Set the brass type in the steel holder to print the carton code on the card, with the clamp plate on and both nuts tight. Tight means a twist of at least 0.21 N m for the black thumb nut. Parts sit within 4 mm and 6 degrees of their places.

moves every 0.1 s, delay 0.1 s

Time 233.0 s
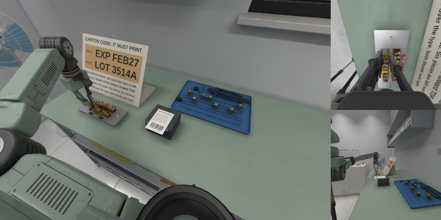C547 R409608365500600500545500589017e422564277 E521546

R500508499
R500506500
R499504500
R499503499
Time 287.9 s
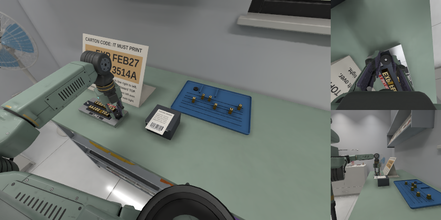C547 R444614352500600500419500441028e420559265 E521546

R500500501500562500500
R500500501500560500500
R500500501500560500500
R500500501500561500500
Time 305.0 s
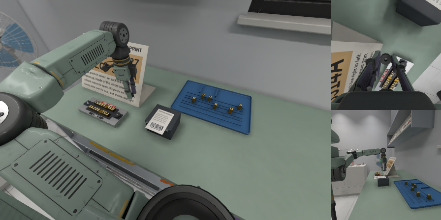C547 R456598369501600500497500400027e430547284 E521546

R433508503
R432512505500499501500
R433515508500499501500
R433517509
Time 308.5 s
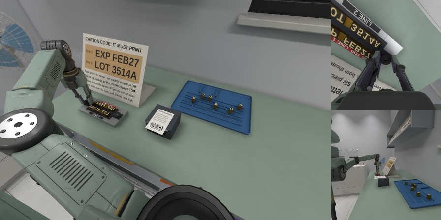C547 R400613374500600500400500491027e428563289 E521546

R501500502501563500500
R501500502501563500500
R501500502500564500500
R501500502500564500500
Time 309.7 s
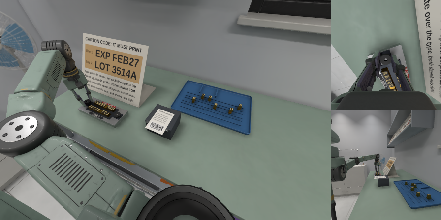C547 R400613374499600500577500564027e427565289 E521546

hold
hold
R502500501500500500510
R502500501500500500508
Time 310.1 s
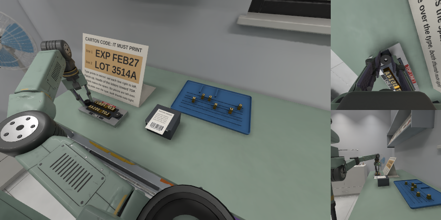C547 R400613375500600500582500558027e427565289 E521546

hold
hold
R499499499
R499498499
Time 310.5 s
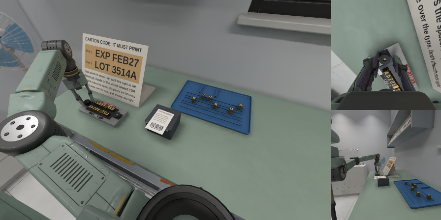C547 R400613375500600500582500558035e428565289 E521546

R500496500500490500500
R500495500500472500500
R500496500500454500500
R500498500500444500500
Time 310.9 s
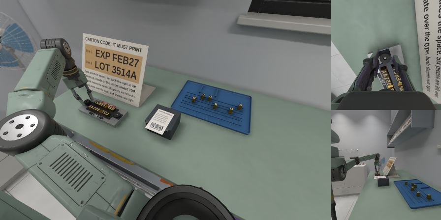C547 R400612375500600500564500577035e428564289 E521546

R500500500500439500500
R500500500500439500500
R500500500500438500500
R500500500500438500500
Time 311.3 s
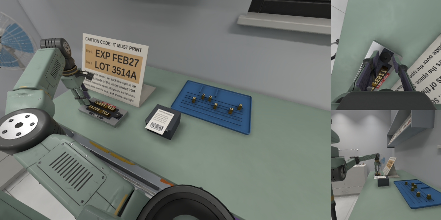C547 R400611375500600500483500599035e428563289 E521546

R500500500500437500500
R500500500500437500500
R500500500501437500500
R500500500501437500500
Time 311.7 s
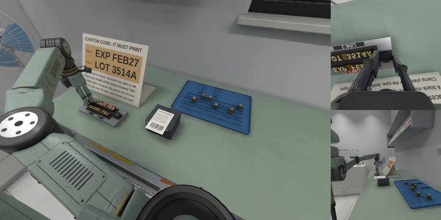C547 R400611375500600500412500548035e428562289 E521546

R500500500500437500500
R500500500500437499500
R500500500500437500500
R499499500500438500500
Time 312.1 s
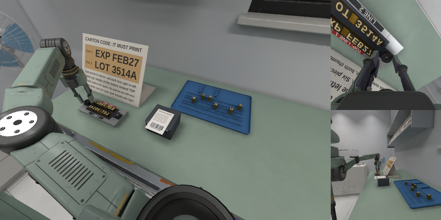C547 R400612375500600500408500461035e428561289 E521546

R500499500500438500500
R500500500500437500500
R500502500500437500500
R500503500500439499500
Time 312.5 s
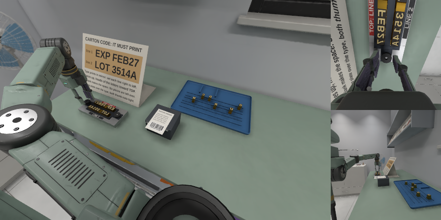C547 R400611375500600500473500404035e428559289 E521546

R500504500500438499500
R500504500500439500500
R501503500500438500500
R500502500500437500500
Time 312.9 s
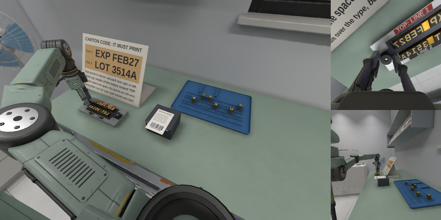C547 R400613375500600500558500419035e429559289 E521546

R500500500500441500500
R500500500500447500500
R500500500500461500483e500500500
R500500500500481500500
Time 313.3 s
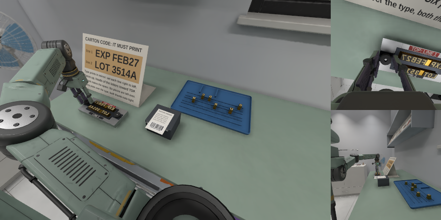C547 R400613375500600500599500486035e429557289 E521546

hold
hold
hold
hold
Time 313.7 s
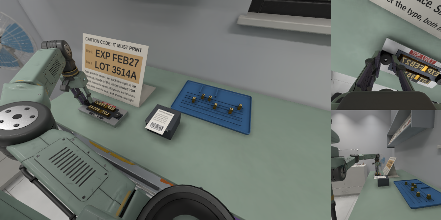C547 R400613375500600500600500495028e429557289 E521546

R501500500500510500500
R501500500500528500500
R501500500500546500500
R501500499500557500500
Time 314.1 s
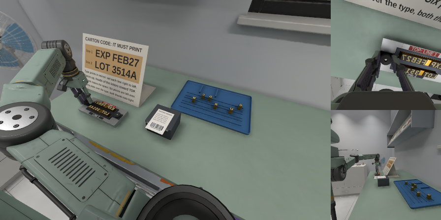C547 R400613375500600500596500470028e429558289 E521546

R501500499500561500500
R500500500500563500500
R500500500500563500500
R500500500500562500500
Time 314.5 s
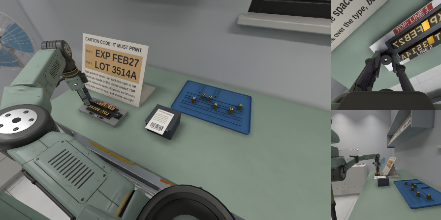C547 R400613374500600500539500408028e428559289 E521546

R500500500500563500500
R499500501500561500500
R499500501500563500500
R499500501501562501500
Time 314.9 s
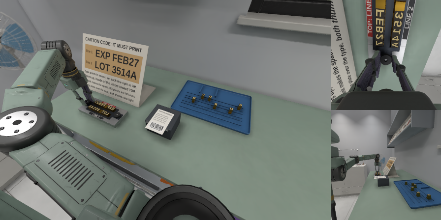C547 R400613374501600500452500412028e428561289 E521546

R500500502501562501500
R500500502500563500500
R500500502500563500500
R500500502501562500500
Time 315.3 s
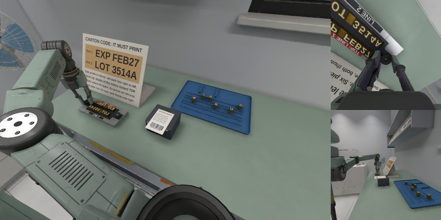C547 R400613374500600499402500483027e428562289 E521546

R500500502501563500500
R501500502501563500500
R501500502501563500500
R501500502500562500500
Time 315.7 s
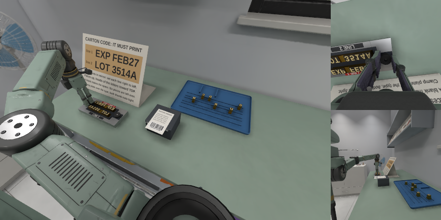C547 R400613374500600500425500566027e428563289 E521546

R501500502500563500500
R501500502500563500500
R501500502500562500500
R501500502500563500500
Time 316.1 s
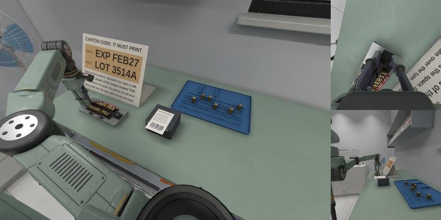C547 R400613374500600500504500600027e427564289 E521546

R502500501500560500500
R502501501500554500500
R502500501500539500500
R501500501500519500500
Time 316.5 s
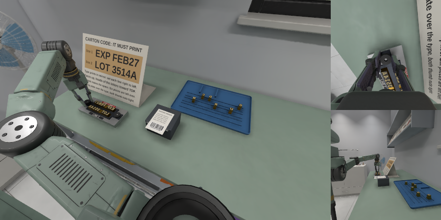C547 R400613374500600500576500565027e427564289 E521546

hold
hold
R502500501500500499510
R502500501500500499508
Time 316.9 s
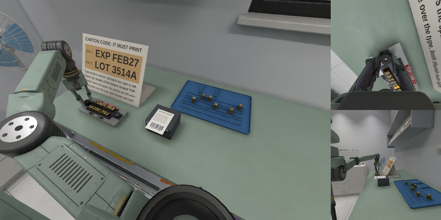C547 R400613374500600500582500558027e427565289 E521546

hold
hold
hold
R499499500
R499496500500497500500
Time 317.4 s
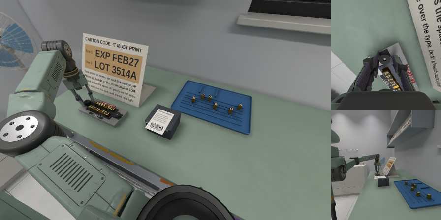C547 R400613375500600500582500558035e427565289 E521546

R500495500500481500500
R500495500500462500500
R500497500500448500500
R500498500500441500500
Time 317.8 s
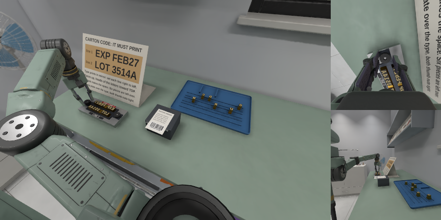C547 R400612375500600500564500577035e428564289 E521546

R500500500500438500500
R500500500500437500500
R500500500500438500500
R500500500500437500500
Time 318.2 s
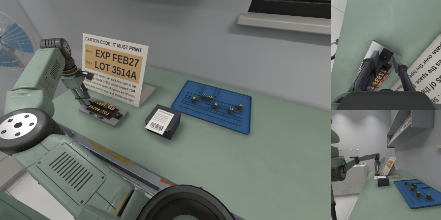C547 R400611375500600500483500599035e428563289 E521546

R500500500500437500500
R500500500500437499500
R500500500500438499500
R500500500500439500500
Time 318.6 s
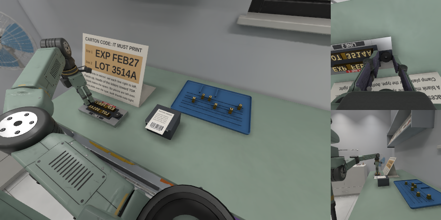C547 R400611375500600500412500547035e428562289 E521546

R500500500500437500500
R500499500500437500500
R500499500500438500500
R500500500500437500500
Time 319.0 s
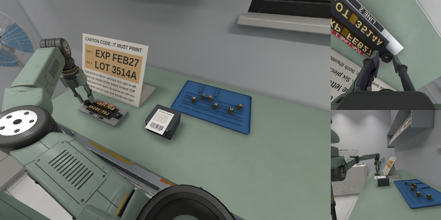C547 R400611375500600500408500462035e428560289 E521546

R500501500500438500500e500500499
R500501500500437500500
R500502500500438499500
R500504500500438499500
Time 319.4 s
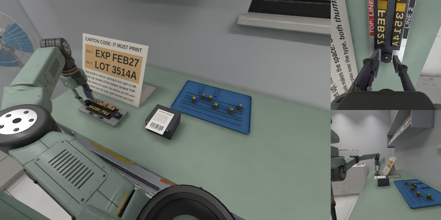C547 R400612375500600500473500404035e428560289 E521546

R500505500500438500500
R500505500500437500500
R500502500500437500500
R500501500500439500500
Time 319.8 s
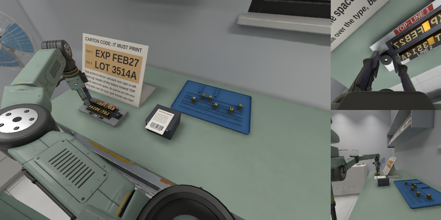C547 R400613375500600500558500419035e428559289 E521546

R500500500500444500500
R500500500500451499483
R500500500500470500500
hold
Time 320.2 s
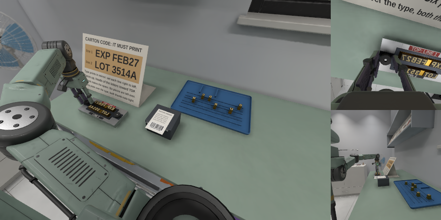C547 R400614375500600500599500485034e429557289 E521546

hold
hold
hold
R501500500500503499500
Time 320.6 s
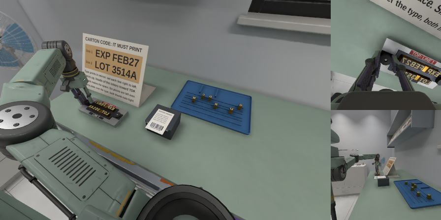C547 R400614375499600500600501496028e429557289 E521546

R501500500500519499500
R502500500500538500500
R502500500500553500500
R501500500500559500500
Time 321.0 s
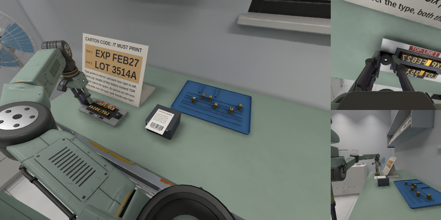C547 R400614375500600500595500469028e429558289 E521546

R501500500500562500500
R500500500500563500500
R500500500500564500500
R500500500500564500500
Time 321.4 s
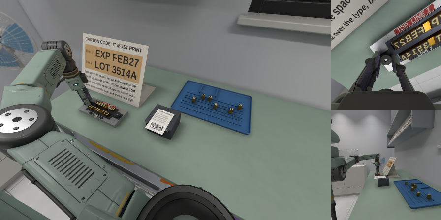C547 R400614375500600500540500408028e428559289 E521546

R500500501500562500500
R500500501500563500500
R500500501500563500500
R500500502501564500500
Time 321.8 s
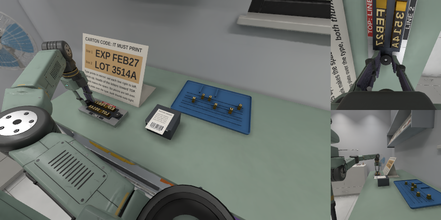C547 R400614374500600500453500412028e428561289 E521546

R500500502501564500500
R500500502501563500500
R500500503501564500500
R501500503501564500500
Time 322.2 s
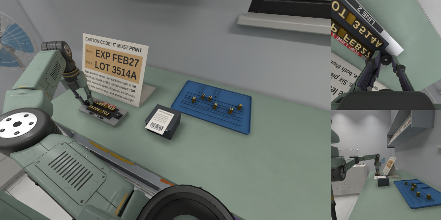C547 R400614374500600500402500481028e428562289 E521546

R501500502500562500500
R501500502500564500500
R501500502501564500500
R501500502501563500500
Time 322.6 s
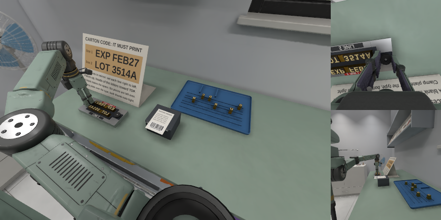C547 R400614374500600500425500566027e428563289 E521546

R501500502500563500500
R501500502500564500500
R502500502500564500500
R502500502500563500500
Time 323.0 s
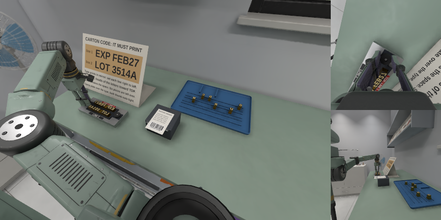C547 R400614374500600500504500600027e427564289 E521546

R502500502500557500500
R502500501500549500500
R502500501500530500500
R502500501500513500500
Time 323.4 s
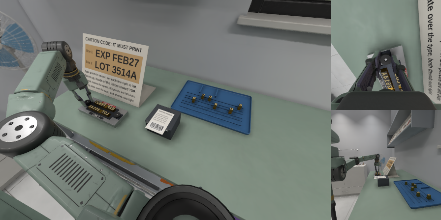C547 R400614374500600500575500567027e427564289 E521546

hold
hold
R502500501500500499510
R502500501500500499508
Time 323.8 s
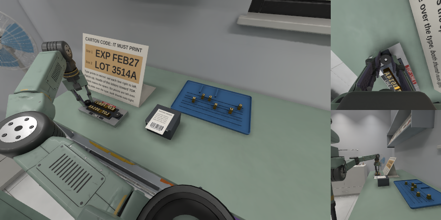C547 R400614374500600500582500558027e427565289 E521546

R501500501
hold
hold
R500498500
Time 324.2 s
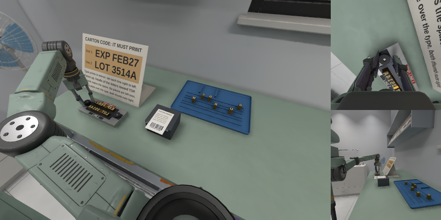C547 R400614375500600500582500558035e427565289 E521546

R500496500500497500500
R500494500500481500500
R500494500500463500500
R500496500500448500500
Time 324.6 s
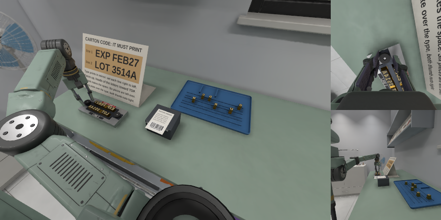C547 R400612375500600500570500572035e428564289 E521546

R500499500500442500500
R499500500500438500500
R499500500500437500500
R500500500500438500500
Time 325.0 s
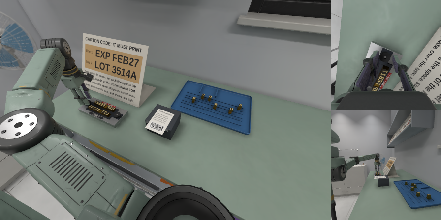C547 R400611375500600500493500600035e428563289 E521546

R500500500500438500500
R500500500500437500500
R500500500500437500500
R500500500500437500500
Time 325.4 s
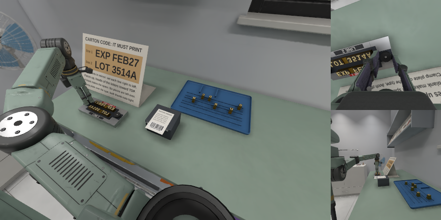C547 R400612375500600500418500557035e428562289 E521546

R500500500500438500500
R500500500501438500500
R500500500501438500500
R500500499500436499500e499502500
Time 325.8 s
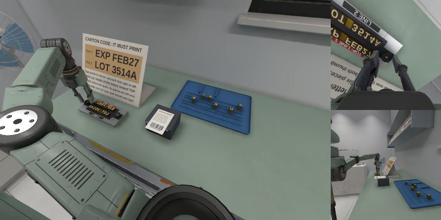C547 R400612375500600500404500472035e428560289 E521546

R500500500500438499500
R500500500500439500500
R500500500500438500500
R500502500500437500500
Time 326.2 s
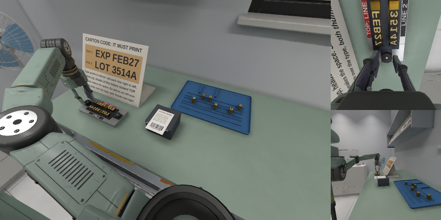C547 R400612375500600500462500407035e428561289 E521546

R500505500500438500500
R501506500500437499500
R500505500500438499500
R499503500500437500500
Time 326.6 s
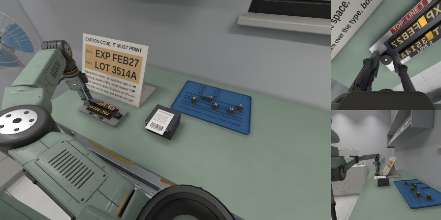C547 R400614375500600500549500413035e428560289 E521546

R500501500500439500500
R500500500500443500500
R500500500500452500483
R501500500500471500500
